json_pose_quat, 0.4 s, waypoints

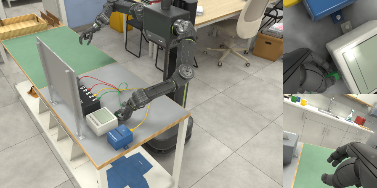R 482 -300 183, 36 25 -90, 87 -42 24, 27, tips 13 33 104, 18 73 105, 3 73 106, -9 32 49, -18 32 45. L 643 285 43, 34 -89 -31, -5 -35 94, 3, tips 12 -41 102, 17 -57 107, 2 -55 108, -8 -32 49, -18 -32 46. Base. Camera 1152 1150 912, -50 -63 -60, -79 62 1
{"right": {"position": [0.482, -0.300, 0.183], "rotation": [0.005, -0.812, -0.537, -0.227], "gripper": 0.027, "thumb": [0.013, 0.033, 0.104], "index": [0.018, 0.073, 0.105], "middle": [0.003, 0.073, 0.106], "ring": [-0.009, 0.032, 0.049], "little": [-0.018, 0.032, 0.045]}, "left": {"position": [0.643, 0.285, 0.043], "rotation": [0.565, 0.806, 0.080, 0.158], "gripper": 0.003, "thumb": [0.012, -0.041, 0.102], "index": [0.017, -0.057, 0.107], "middle": [0.002, -0.055, 0.108], "ring": [-0.008, -0.032, 0.049], "little": [-0.018, -0.032, 0.046]}, "base": [0.000, 0.000, 0.000]}

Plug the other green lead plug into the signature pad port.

{"right": {"gripper": 0.028, "thumb": [0.013, 0.034, 0.104], "index": [0.018, 0.073, 0.107], "ring": [-0.008, 0.032, 0.049], "little": [-0.017, 0.032, 0.045]}, "left": {"position": [0.648, 0.284, 0.046], "rotation": [0.565, 0.804, 0.086, 0.164], "gripper": 0.000, "thumb": [0.014, -0.052, 0.096], "index": [0.017, -0.047, 0.105], "middle": [0.003, -0.047, 0.105], "ring": [-0.009, -0.032, 0.050], "little": [-0.017, -0.032, 0.046]}}
